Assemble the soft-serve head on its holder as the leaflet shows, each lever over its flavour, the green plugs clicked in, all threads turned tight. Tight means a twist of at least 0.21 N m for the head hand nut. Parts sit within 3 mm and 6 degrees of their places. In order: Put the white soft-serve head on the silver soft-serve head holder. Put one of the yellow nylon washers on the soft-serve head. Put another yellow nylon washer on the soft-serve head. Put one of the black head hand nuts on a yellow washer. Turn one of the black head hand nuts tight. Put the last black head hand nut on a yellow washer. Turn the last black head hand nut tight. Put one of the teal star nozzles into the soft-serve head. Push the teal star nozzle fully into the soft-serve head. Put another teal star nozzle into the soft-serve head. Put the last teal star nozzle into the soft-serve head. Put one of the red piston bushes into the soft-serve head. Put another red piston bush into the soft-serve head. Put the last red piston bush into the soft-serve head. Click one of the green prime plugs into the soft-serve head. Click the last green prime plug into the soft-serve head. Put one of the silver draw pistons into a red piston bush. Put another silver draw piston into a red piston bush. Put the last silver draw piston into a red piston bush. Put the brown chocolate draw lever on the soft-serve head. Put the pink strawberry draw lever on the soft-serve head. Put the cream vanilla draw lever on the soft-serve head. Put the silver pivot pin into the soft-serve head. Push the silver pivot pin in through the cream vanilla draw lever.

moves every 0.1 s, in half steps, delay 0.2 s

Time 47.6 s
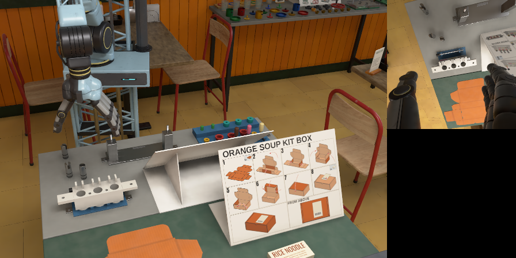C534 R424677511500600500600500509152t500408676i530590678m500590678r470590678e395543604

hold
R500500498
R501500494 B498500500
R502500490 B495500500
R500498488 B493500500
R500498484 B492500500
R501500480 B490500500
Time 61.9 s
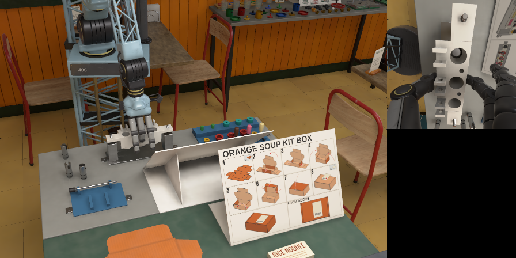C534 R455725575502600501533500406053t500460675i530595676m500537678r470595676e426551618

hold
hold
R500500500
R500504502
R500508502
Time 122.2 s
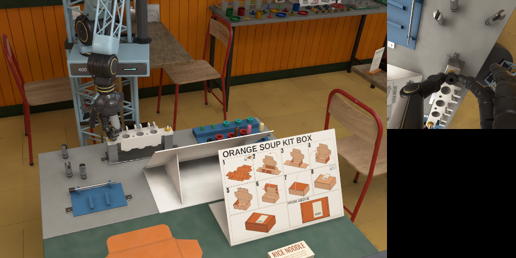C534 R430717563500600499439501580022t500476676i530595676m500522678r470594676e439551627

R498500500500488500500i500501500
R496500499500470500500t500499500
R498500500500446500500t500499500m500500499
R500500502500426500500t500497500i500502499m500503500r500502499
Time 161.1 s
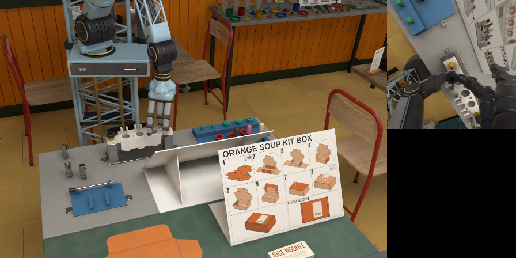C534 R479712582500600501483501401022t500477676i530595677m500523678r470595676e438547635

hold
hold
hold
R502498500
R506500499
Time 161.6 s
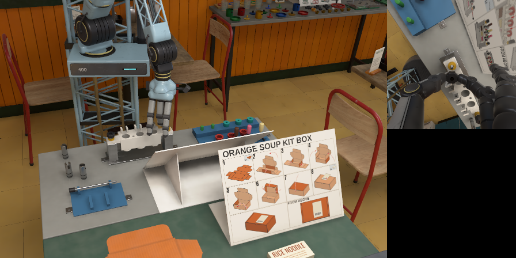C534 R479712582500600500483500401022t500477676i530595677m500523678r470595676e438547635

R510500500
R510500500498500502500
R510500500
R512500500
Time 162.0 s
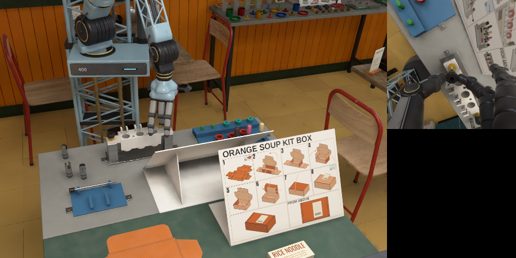C534 R481712582500600499483499401022t500477676i530595677m500523678r470595676e439547636

R510504500
R504508499
R500510500
R498510500
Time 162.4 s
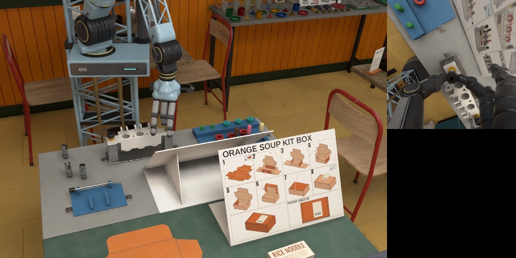C534 R483713582499600499483499401022t500477676i530595677m500523678r470595676e441548635

R498510500
R500512500
R500512500
R500510500
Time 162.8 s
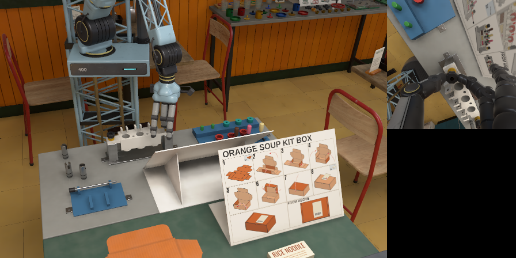C534 R483715582499600499483499401022t500477676i530595677m500523678r470595676e442549634

R498506500
R500498500
hold
hold
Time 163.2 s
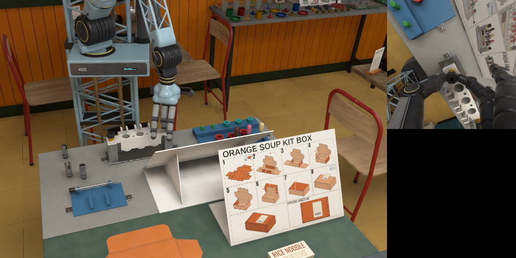C534 R483716582499600499483499401022t500477676i530595677m500523678r470595676e443549633

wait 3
R498500502t500505498m500491497
Rt500501500m500498500
R500500500500496502500t500499500m500501500
R500500500500486502500
R498500500500466500500t500499500
R498500500500442500500t500499500m500501500
R498500498500422500500t500495500m500504500
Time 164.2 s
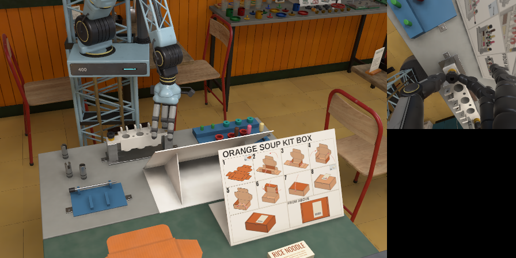C534 R483716582499600498491498400026t500475676i530595677m500525678r470595676e442549632

R500500498502406502500t500493500i500514493m500506500r500513493
R498500500502400502500t500493500i500518490r500519490
R498500500502398500500t500497500i500517490m500501500r500523486
R498500500502398500500i500513491r500514490
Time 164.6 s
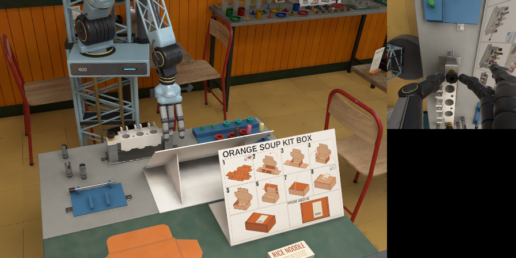C534 R483716582499600498550499414035t500470676i530602673m500529678r470601673e437550627

R500500500500398502500i500512491r500510492
R500500500500398502500i500510492r500508493
R500498500502398502500r500508493
R498500498502398500500i500503497r500505496
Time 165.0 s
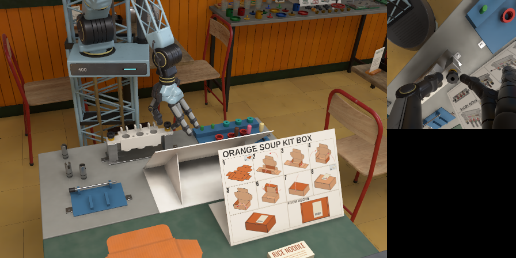C534 R483716582499600498596501473038t500468676i530620662m500529678r470619662e430550622

R500500500502400500500i500502498
R500500502502400502500
R500500500502398502500i500504497
R498500498502398500500
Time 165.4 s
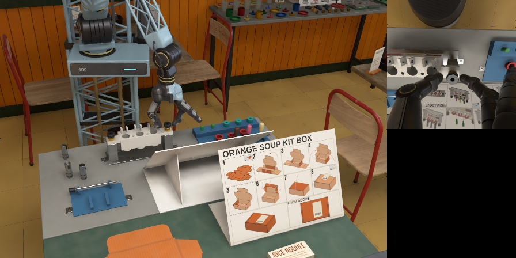C534 R482716582499600498588502548038t500468676i530622659m500529678r470624657e422552615

R498500500502398500500i500502498
R500500500500400500500
R500500500500402502500
R500500500502404502500t500503500m500497500
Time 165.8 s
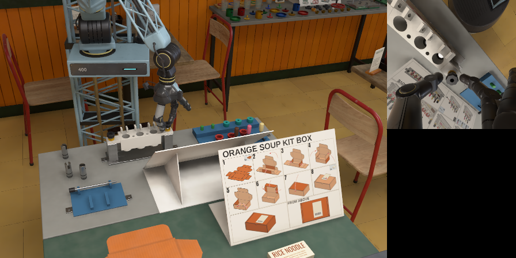C534 R482716582499600499529502596038t500468676i530625657m500529678r470625657e414556607

R500500500502410500500t500506500m500495500
R500502500502424500500m500495500
R500500502500446500500t500505500m500495500
R500500500500472500500t500501500m500495500
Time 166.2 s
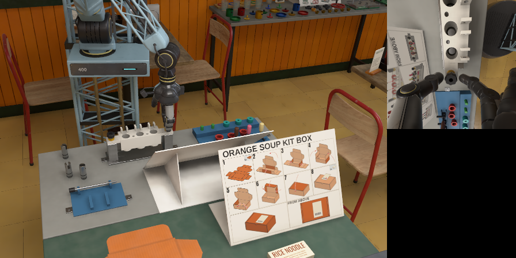C534 R482716582499600499461501592031t500472676i530625657m500526678r470625657e407560600

R498500502500500500500m500495500
R500500502500528500500m500495500
R500500502500556500500t500506498i500499501m500494498r500499501
R500500500498578500500t500512496i500494505m500487494r500495505
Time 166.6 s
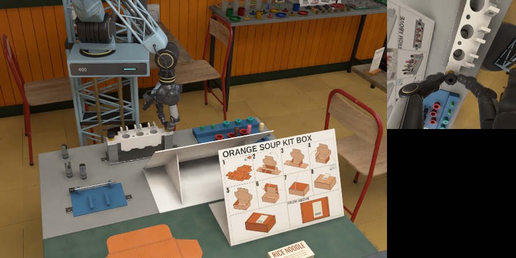C534 R482716582499600499448501585025t500473676i530625657m500521678r470625657e407560600

R500500498498590498500t500517494i500493506m500479491r500493506
R500500500498596498500t500517494i500493506m500478490r500492507
R498498500498600498500i500492506m500477491r500491507
R498498498500602500500t500515495i500492506r500493505
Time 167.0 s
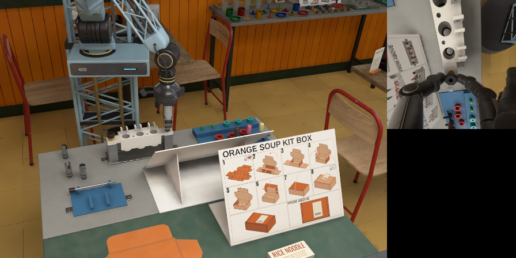C534 R483716582499600498505502600022t500475675i530620661m500521678r470618663e414556607

R498498498500602500500i500492506r500494504
R498498498498602500500i500492505r500495503
R498498498498602500500i500492505m500476490r500495503
R498500498498602498500t500513495i500494504r500494503
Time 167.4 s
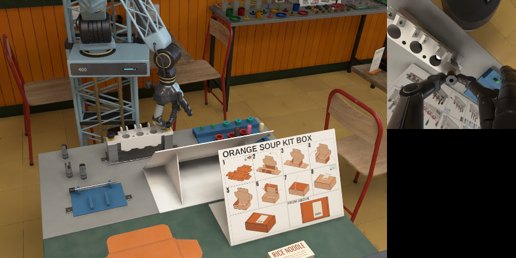C534 R483716582499600499573501569022t500476675i530611668m500522678r470610669e422553614

R498498498498602498500i500493504r500494503
R496498497498604500500i500495502r500494503
R496500497498604500500i500498501r500494503
R496498497500602500500i500498501r500494503
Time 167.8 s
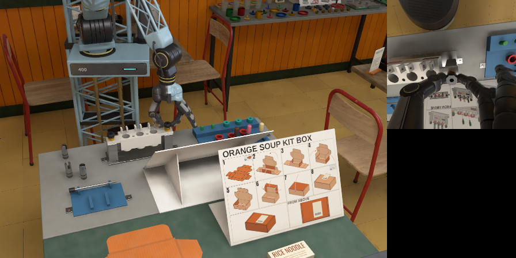C534 R483716582500600499600500498022t500477675i530602674m500522678r470603673e429551621

R494498497500602500500i500496502r500495502
R494500497500602500500i500497501r500496501
R494498497498602500500
R494500499498604500500i500498501
